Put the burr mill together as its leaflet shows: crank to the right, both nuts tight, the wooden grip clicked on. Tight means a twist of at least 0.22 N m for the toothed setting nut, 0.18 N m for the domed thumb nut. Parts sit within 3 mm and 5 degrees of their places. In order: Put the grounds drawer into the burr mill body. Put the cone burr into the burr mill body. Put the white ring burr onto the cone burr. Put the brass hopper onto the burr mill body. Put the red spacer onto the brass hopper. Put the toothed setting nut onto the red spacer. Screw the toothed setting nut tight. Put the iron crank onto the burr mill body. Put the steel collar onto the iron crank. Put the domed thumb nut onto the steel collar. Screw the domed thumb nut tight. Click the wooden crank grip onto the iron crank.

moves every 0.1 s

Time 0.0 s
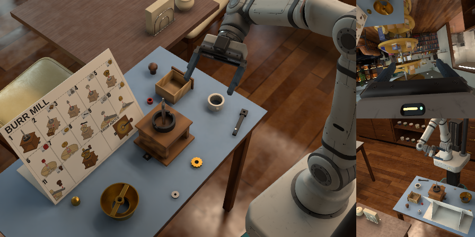C553 R518708431459534415588489453110e591645414

hold
R500501500
R500506500e500506500
R500513500e500513500
R500519500e500520500
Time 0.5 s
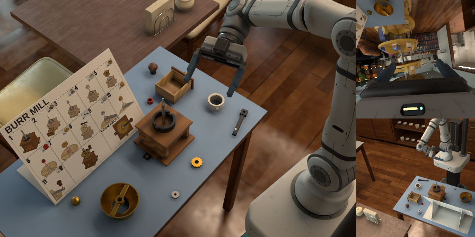C553 R518710431459534415588489453110e591647414

R500523500e500522501
R500527500e499523502
R500527500e499523502
R500524500e500523501
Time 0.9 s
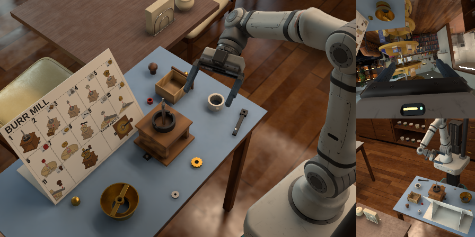C553 R517721431459534415588489453110e590656415

R500522500e500523500
R500522500e500523500
R500522500e500523500
R500522500e500523500
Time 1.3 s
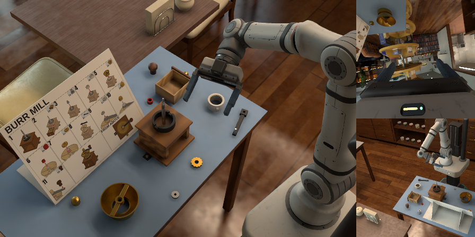C553 R517730431459534415588489453110e590666415

R500522500e500522500
R500522500e500522500
R500521500e501522499
R501522500e500523499
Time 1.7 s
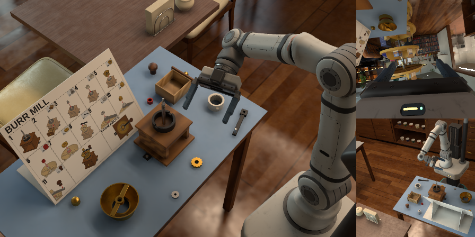C553 R517739431459534415588489453110e590675415

R501522500e500523500
R500522500e500522500
R500520500e500522499
R500516500e502522498
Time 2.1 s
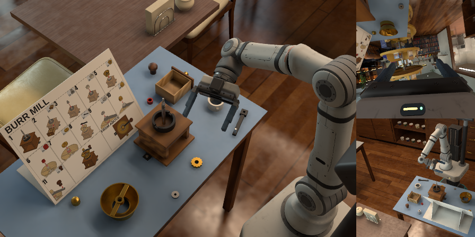C553 R518748431459534415588489453110e590684414

R500510500e502515498
hold
hold
R500502504501500501460
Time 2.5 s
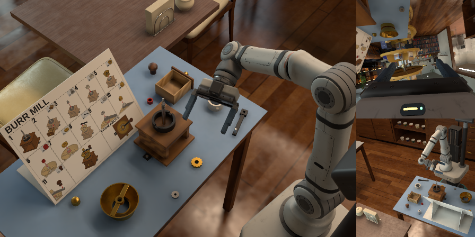C553 R518750431459534415588489453110e591688414

R499505509503499501460
R499507515506498502460
R498509520508498503460
R498510522509497504460
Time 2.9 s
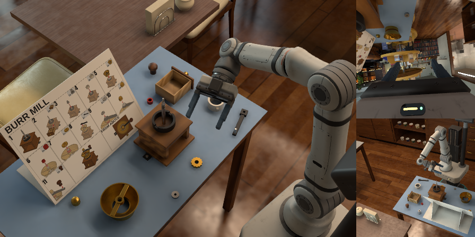C553 R517752436460539417589495455080e589688417

R497511523509497504460
R497510523510496505500
R498510524511495506500
R498510524512494507500
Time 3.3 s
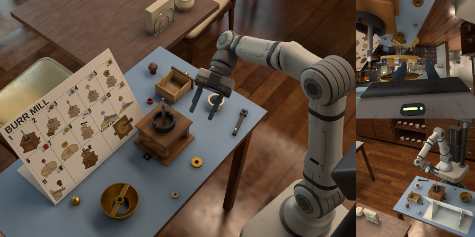C553 R516756445461547421591508460044e586690422

R498511524512494507500
R498511524513493509500
R498511525513491510500
R498511525515489511500
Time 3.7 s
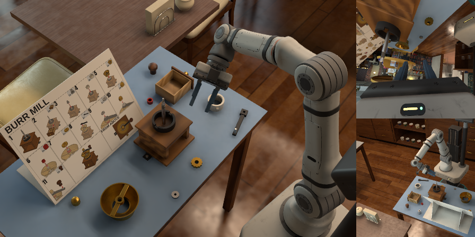C553 R515761455463556426593525472040e584692427

R498511525516488512500
R498511525517486513500
R498511527517483514500
R498511528518481516500
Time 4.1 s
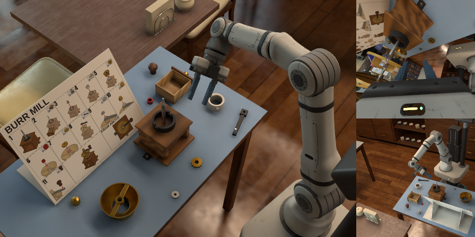C553 R514765466466565432589545499040e581694432

R498511527519479517500
R498512527520477517500
R497512528520475517500
R498512529520474517500
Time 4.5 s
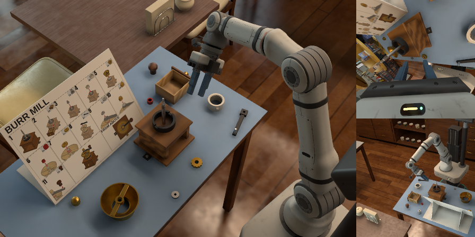C553 R513770477469574440570560539040e578697437

R498512529520473516500
R498512529520472515500
R497512530519472514500
R498512531519472512500
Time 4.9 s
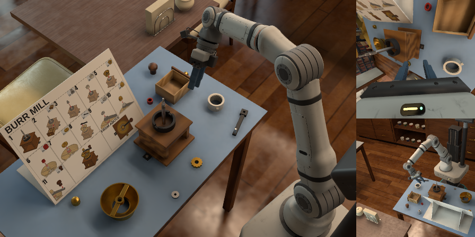C553 R512775489473582450534557575040e575700443

R498513531518473510500
R497513532517473509500
R497513532517474508500
R498513533516474507500
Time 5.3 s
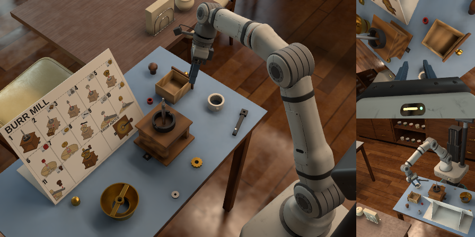C553 R511780502478590462495538592040e572705448

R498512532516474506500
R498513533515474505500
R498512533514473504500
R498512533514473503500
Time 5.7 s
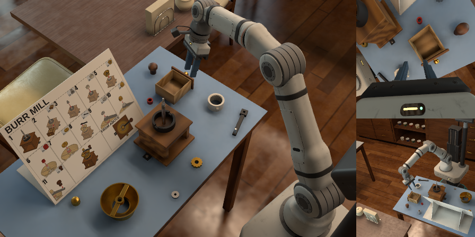C553 R510785515483595473458518589040e568710454

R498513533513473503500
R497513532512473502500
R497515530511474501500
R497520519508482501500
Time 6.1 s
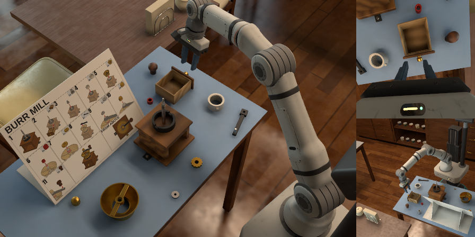C553 R509791529488598484428503569040e564718460

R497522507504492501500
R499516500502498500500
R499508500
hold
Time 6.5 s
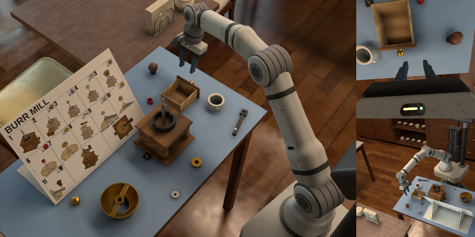C553 R508797530489599487422500563040e563719461

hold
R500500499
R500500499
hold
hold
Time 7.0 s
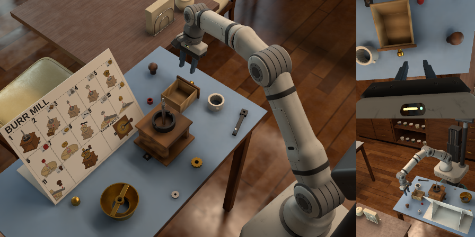C553 R508797530489599487423500563040e563719461

R502489501
R504479498
R511481482500499500500
R515493465499498500500
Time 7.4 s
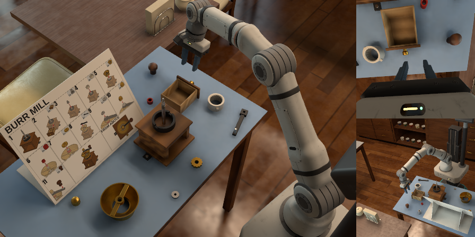C553 R511792526489599487422500563040e565716459

R512507466499498500500
R505517480
R500517493500499500500
R499509498
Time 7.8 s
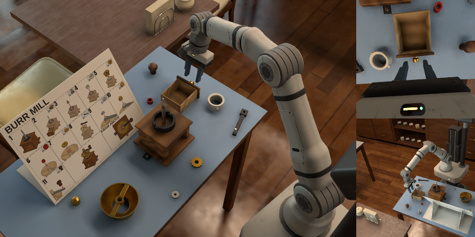C553 R513797518489598486421500561040e567710453

R500501499
hold
R500500500
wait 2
R499507499
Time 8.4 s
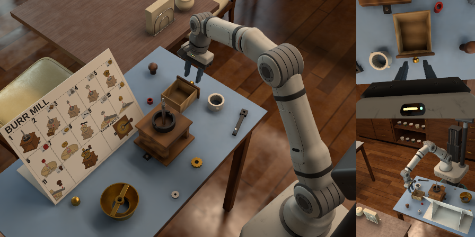C553 R513797518489598486421500561040e567710453

R498515498
R498522497
R498523497
R498521497
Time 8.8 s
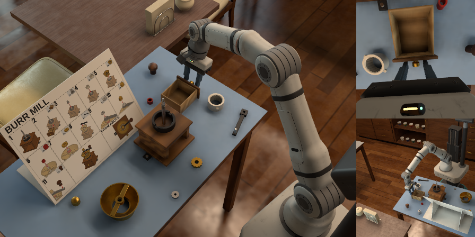C553 R512805517489598486421500561040e566711454

R498518497
R499510498
hold
hold
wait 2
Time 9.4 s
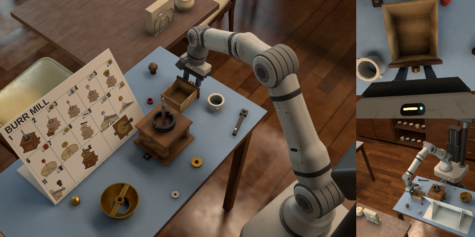C553 R511809517489598486421500561040e565713455

R500500500500500500469
hold
hold
hold
hold
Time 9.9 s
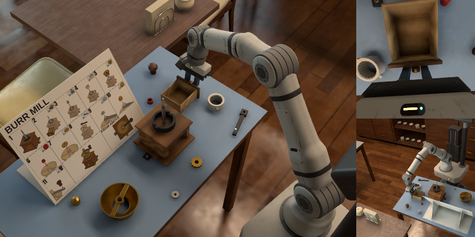C553 R511810517489598486421500561020e565713455

hold
hold
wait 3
R500489499
R501477497500501500500
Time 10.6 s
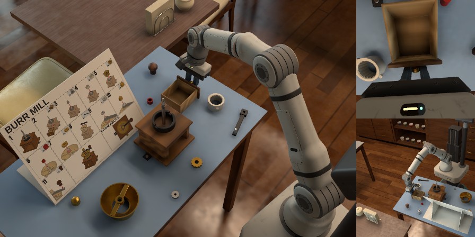C553 R511809517489598486421500561019e565712455

R505463490500503500500
R510457481500506500500
R515453473500508500500
R517453468499510500500
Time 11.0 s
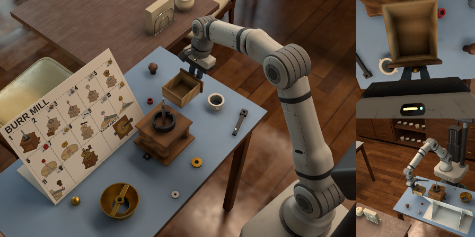C553 R515793510488599488425500567019e571703445

R518456465499512500500
R517459462499514500500
R517465456499517500500
R516472452499520500500
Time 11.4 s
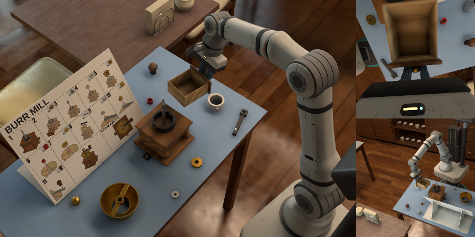C553 R522776495486598490440500580019e582693428

R514482448499524500500
R511491445499526500500
R510497443499528500500
R510499443500529500500
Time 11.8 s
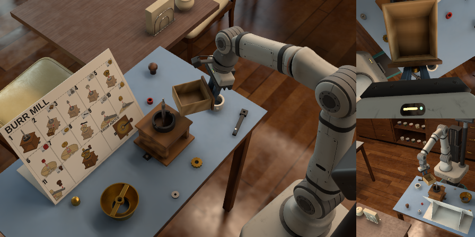C553 R527772473483598495472500596019e594686408

R510499443500529500500
R510499443499529500500
R510499443499529500500
R510501444499529500500
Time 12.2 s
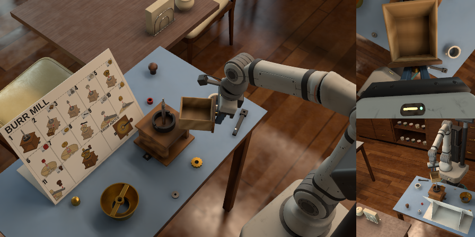C553 R531772450483598503512499599019e609686392

R507509446499529501500
R503519451499528501500
R496534463499524500500
R489546475499520500500
